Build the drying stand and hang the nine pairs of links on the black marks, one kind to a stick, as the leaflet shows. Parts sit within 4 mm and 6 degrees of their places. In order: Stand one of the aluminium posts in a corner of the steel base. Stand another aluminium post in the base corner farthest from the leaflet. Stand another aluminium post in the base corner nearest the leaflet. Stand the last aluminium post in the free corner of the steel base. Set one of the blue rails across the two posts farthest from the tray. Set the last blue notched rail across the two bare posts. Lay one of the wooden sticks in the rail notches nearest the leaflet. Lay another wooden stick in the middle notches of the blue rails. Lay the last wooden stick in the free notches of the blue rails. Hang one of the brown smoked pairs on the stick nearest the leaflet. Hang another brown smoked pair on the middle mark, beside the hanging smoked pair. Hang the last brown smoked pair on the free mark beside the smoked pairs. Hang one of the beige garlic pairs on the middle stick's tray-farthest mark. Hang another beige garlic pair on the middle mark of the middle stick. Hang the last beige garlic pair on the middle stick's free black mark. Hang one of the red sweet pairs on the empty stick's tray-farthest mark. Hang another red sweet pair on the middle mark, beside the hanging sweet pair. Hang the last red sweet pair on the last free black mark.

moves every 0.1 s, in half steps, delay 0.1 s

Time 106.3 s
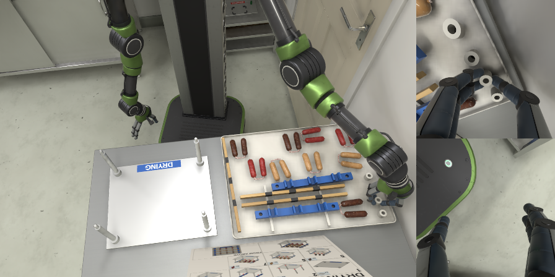C560 R394852474488599488431483429126t500425646i512574647m488574647e408712486 L621754334497600497587501450010t500517644i512489647m488492646e558682414

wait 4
L500498502500500500500
hold
hold
hold
L500498502
hold
Lt500485494i500519491
hold
Lt500489496i500514494m500511495
Lt500497499i500504499m500503499
Lt500501500i500499500m500499500
L500498502t500502500i500498500m500498500
Lt500503500i500497500m500497500
Lt500504500i500495500m500495500
Lt500508500i500486499m500484499
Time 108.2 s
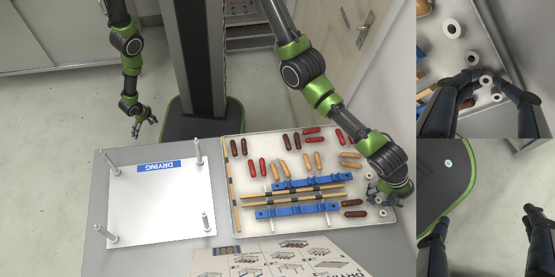C560 R394852474488599488431483429126t500425646i512574647m488574647e408712486 L621754334497600497587501450016t500520645i512486647m488489647e558682414

Lt500505500m500482499
Lt500502501i500493500m500489500
Lm500497500
L498492502i500501500
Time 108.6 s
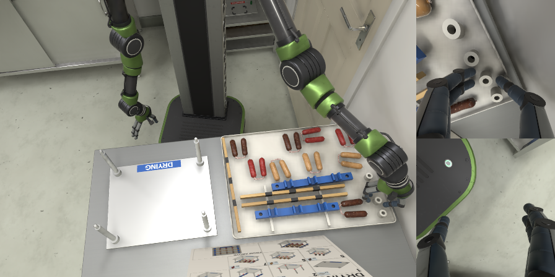C560 R394852474488599488431483429126t500425646i512574647m488574647e408712486 L621754334497600497587501450036t500526645i512474647m488474646e558682414

L500470500498500498500m500502500
L500446500498494498500
L492428504498476498500
L482424508500454500500
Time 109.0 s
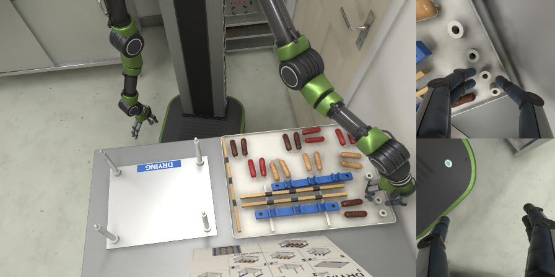C560 R394852474488599488431483429126t500425646i512574647m488574647e408712486 L621749334498600496588500452034t500526646i512475647m488475646e558683415

L472428512500434500500
L466434512500422500500
L464440514500416500500
L464444514500414500500
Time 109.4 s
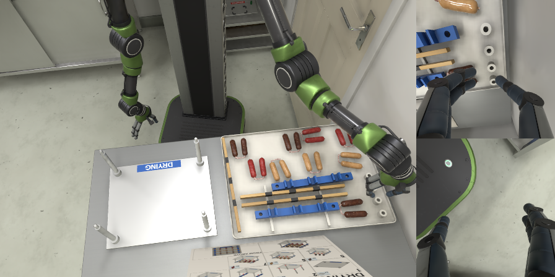C560 R394852474488599488431483429126t500425646i512574647m488574647e408712486 L617737336499600495599500488034t500526646i512475647m488475646e554685414

L466448514502412502500
L466452512502412502500
L468454512502412502500
L470454510500414500500
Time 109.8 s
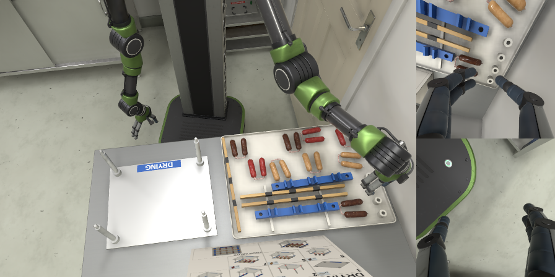C560 R394852474488599488431483429126t500425646i512574647m488574647e408712486 L611729338501600495592501539034t500526646i512475647m488475646e553682410

L478456500494416498500
L488458486486418496500
L506458462474424492500
L517460444462428490500
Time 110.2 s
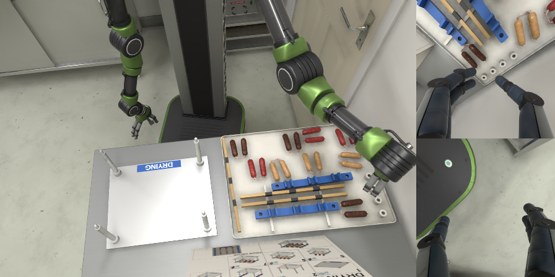C560 R394852474488599488431483429126t500425646i512574647m488574647e408712486 L608722337506599491562503578034t500526646i512475647m488475646e553676405

L521464438456430492500
L519466438452430496500
L513468444450430501500
L508472452450430507500
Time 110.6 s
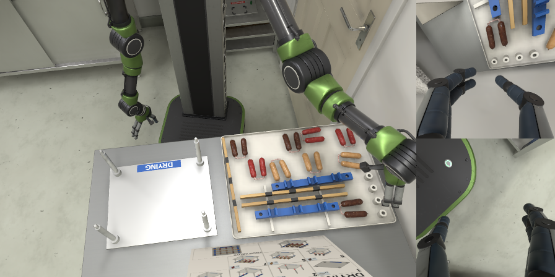C560 R394852474488599488431483429126t500425646i512574647m488574647e408712486 L611717327516595473531521593034t500526646i512475647m488475646e556669401

L500472458452430512500
L496474464454430518500
L488474470458428524500
L484476476460428528500
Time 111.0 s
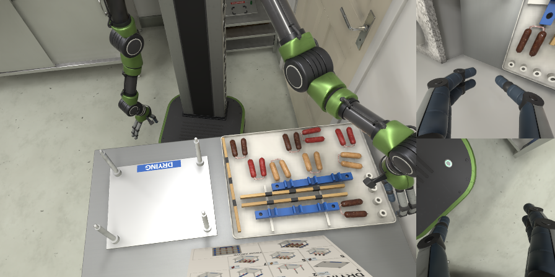C560 R394852474488599488431483429126t500425646i512574647m488574647e408712486 L612712317527585455485550585034t500526646i512475647m488475646e557669401

L476476482464428532500
L470478490468430536500
L464478500470432540500
L456478512472432544500
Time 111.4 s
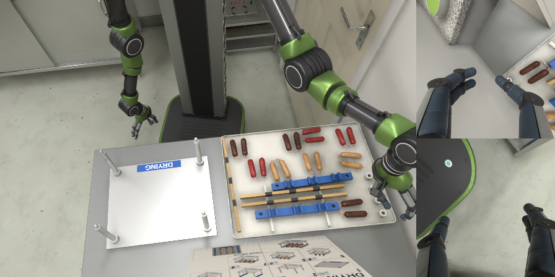C560 R394852474488599488431483429126t500425646i512574647m488574647e408712486 L608708314532581451442558558034t500526646i512475647m488475646e558671403

L446480531474432546500
L439482549477434550500
L431486569481436554500
L425490585487438556500
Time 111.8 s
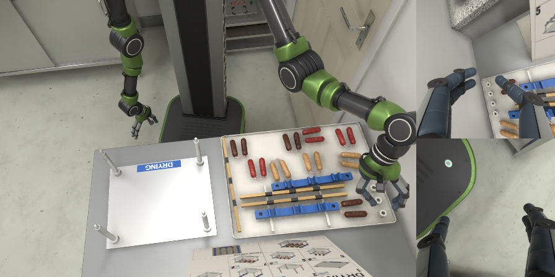C560 R394852474488599488431483429126t500425646i512574647m488574647e408712486 L599705319530582451412543519034t500526646i512475647m488475646e556680410

L421498601497440560500
L421504611505440560500
L425516615517440558500
L433526609527440554500
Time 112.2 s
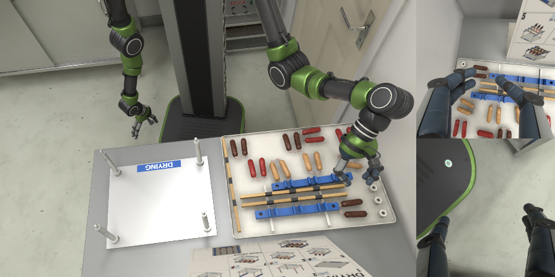C560 R394852474488599488431483429126t500425646i512574647m488574647e408712486 L586705336517589458402511484034t500526646i512475647m488475646e551693423

L443538587540442544500
L455548562548442533500
L466554534550438523500
L474556518544434518500
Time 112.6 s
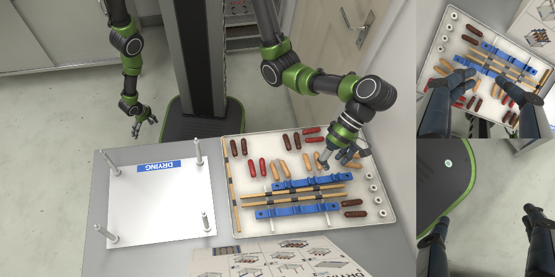C560 R394852474488599488431483429126t500425646i512574647m488574647e408712486 L576712350504598483413495451034t500526646i512475647m488475646e546699431

L480554508528426510500
L486554508512420504500
L488556506502416500500
L492558506498418500500
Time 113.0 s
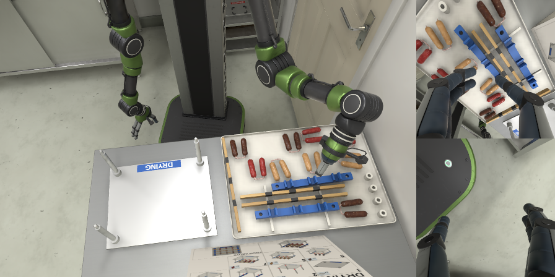C560 R394852473488599488431483429126t500425646i512574647m488574647e408712486 L573721352500600500438500421034t500526646i512475647m488475646e542701432

L492556504498422500500
L494556502498428498500
L496550502498440498500
L498542502498452498500
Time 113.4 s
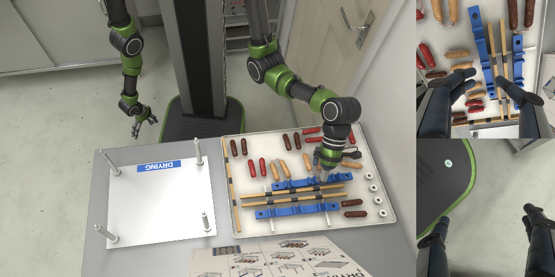C560 R394852474488599488431483429126t500425646i512574647m488574647e408712486 L572732352500600500486500401034t500526646i512475647m488475646e536705440

L500534502498464498500
L500526502498472498500
L498516502
L498508502500492500500
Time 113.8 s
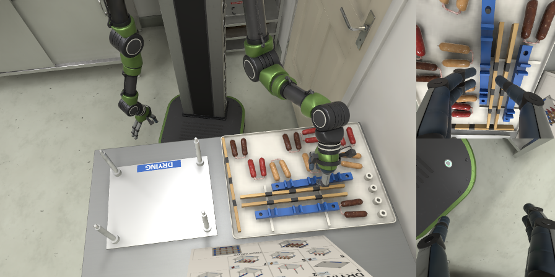C560 R394852474488599488431483429126t500425646i512574647m488574647e408712486 L572738352501600499508499400034t500526646i512475647m488475646e532707444

hold
hold
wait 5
L498516504
L498534504
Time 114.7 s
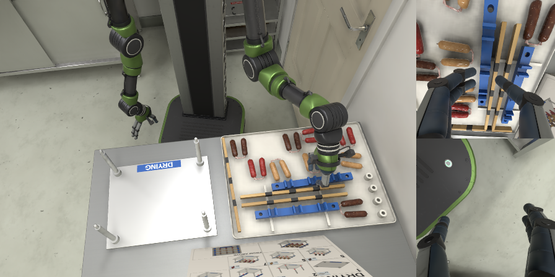C560 R394852474488599488431483429126t500425646i512574647m488574647e408712486 L571739352501600499510499400034t500526646i512475647m488475646e532707444

L498544504
L498540502
L500532502500500500500
L500526502
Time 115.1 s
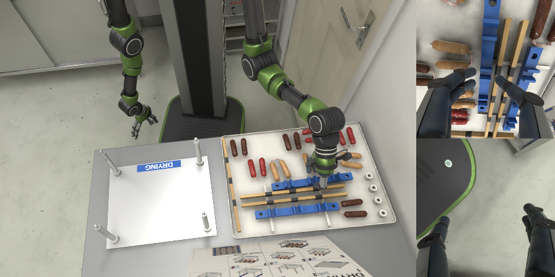C560 R394852474488599488431483429126t500425646i512574647m488574647e408712486 L571745352500600500510500400034t500526646i512475647m488475646e531708446

L500518498
L500514494
hold
hold
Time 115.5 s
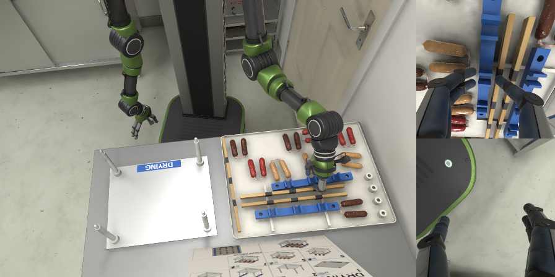C560 R394852474488599488431483429126t500425646i512574647m488574647e408712486 L571749352500600500510500400032t500525645i512475647m488475646e531708446

hold
L498500500t500503501
L498496502t500504501
L500494502
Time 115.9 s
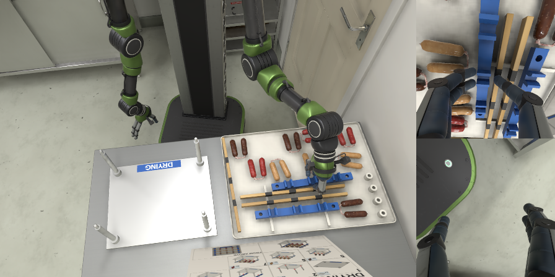C560 R394852474488599488431483429126t500425646i512574647m488574647e408712486 L571749351501600499510499400031t500523645i512475647m488475646e531708445

L500496502t500504501
hold
Lt500500499
Lt500499499
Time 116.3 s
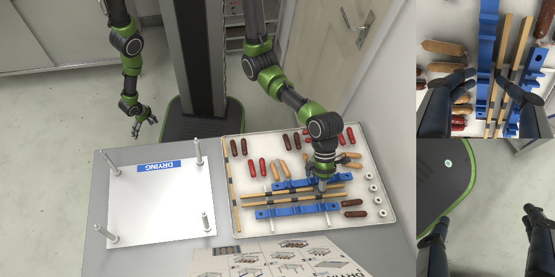C560 R394852474488599488431483429126t500425646i512574647m488574647e408712486 L571749351500600500510500400035t500527646i512475647m488475646e531708445

hold
Lt500496500i500504500m500504500
L498498506
L498498508t500496500
L498500510t500498499i500502499
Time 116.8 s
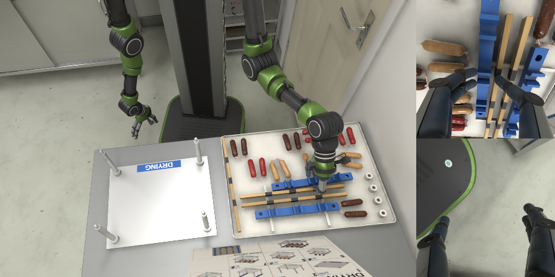C560 R394852474488599488431483429126t500425646i512574647m488574647e408712486 L571749352500600500510500400030t500524645i512478647m488478646e531708445

L500504508t500490497i500508498m500508498
L500506506t500501500i500500501m500499500
L500506504t500496499i500504499m500503499
L498504504t500504502i500497501m500497501
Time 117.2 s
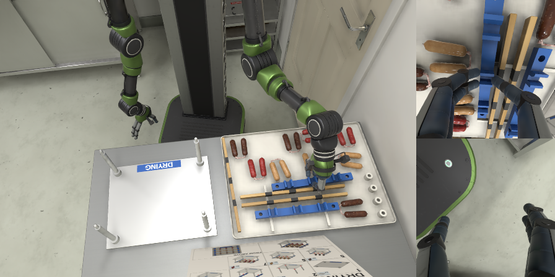C560 R394852474488599488431483429126t500425646i512574647m488574647e408712486 L571749353500600500510500400020t500519644i512482646m488482645e531708446

hold
Lt500503502
Lt500503502
hold
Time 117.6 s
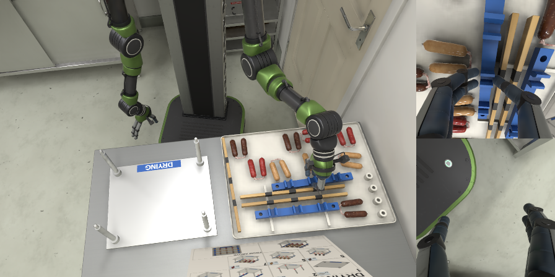C560 R394852474488599488431483429126t500425646i512574647m488574647e408712486 L571750353500600500510500400024t500521645i512480646m488480646e531708447

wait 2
Lt500499500i500505500m500504500
L500502502
Li500505500m500504500
Li500505500m500504500
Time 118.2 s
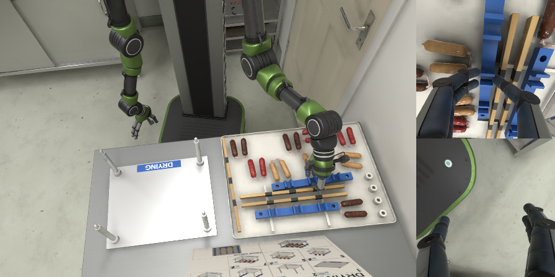C560 R394852474488599488431483429126t500425646i512574647m488574647e408712486 L571750353500600499510499400021t500520646i512483647m488482646e531708447

Li500500499m500504500
Lt500498499i500501499m500501500
Lt500493498i500505499m500503499
Lt500488495i500509497m500506497
Lt500486495i500511497m500509497
Li500511496
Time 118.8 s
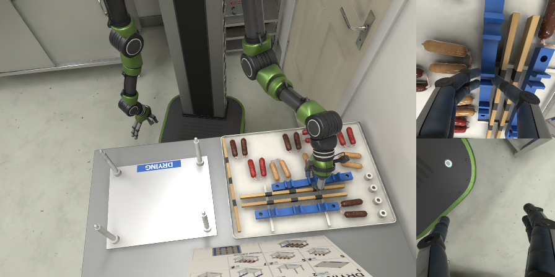C560 R394852474488599488431483429126t500425646i512574647m488574647e408712486 L571750353500600500510500400017t500518645i512484647m488485646e531708447

L500488502t500488496m500509497
L500466502
L492436500500502500500
L474410496500510500500t500494498i500506498m500505498
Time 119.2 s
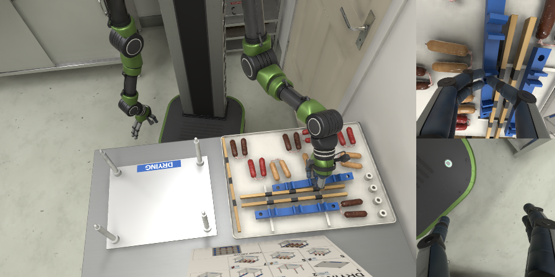C560 R394852474488599488431483429126t500425646i512574647m488574647e408712486 L571748353500600500510500400004t500511642i512490645m488490645e531708447

L446398491500518502500i500504499
L420400485500524502500t500509505i500494504m500494504
L430430489500518502500t500505505i500498504m500497504
Lt500503504i500499503m500499503
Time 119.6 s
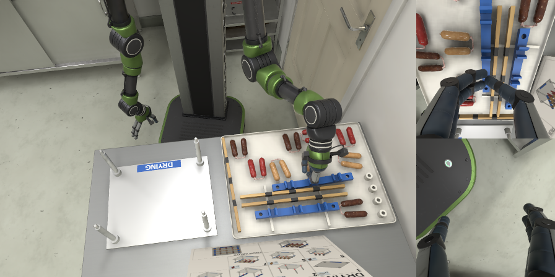C560 R394852474488599488431483429126t500425646i512574647m488574647e408712486 L562731351500600499500499400000t500510643i512493645m488491645e531707443

L488490500t500498501i500504501m500504501
L498498500500502500500t500495500i500504500m500505500
Lt500495500m500504500
L500498502t500496498i500504498m500504498
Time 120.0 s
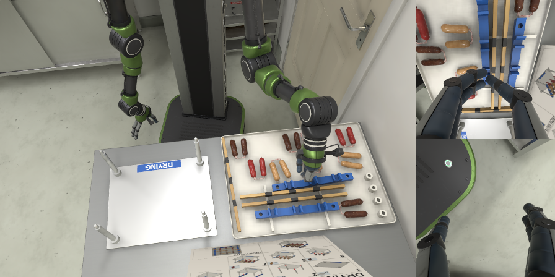C560 R394852474488599488431483429126t500425646i512574647m488574647e408712486 L559728350500600500497500400000t500508645i512495647m488494647e530707442

Lt500492496i500507497m500507497
L500498502t500488494i500510495m500511495
Lt500492496i500507497m500507497
L508500502500498500500t500496498i500503498m500502498
L520502504500494500500t500507500i500493500m500492500
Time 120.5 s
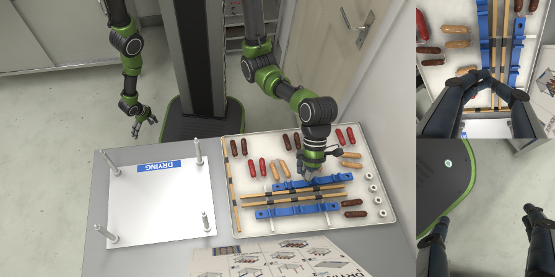C560 R394852474488599488431483429126t500425646i512574647m488574647e408712486 L559728350500600500497500400000t500504644i512498646m488498645e530707442

L536514506500488500500t500515502i500484501m500484501
L546530508500484500500t500517502i500483501m500483502
L548542508500484500500i500487501
L542544508500484500500
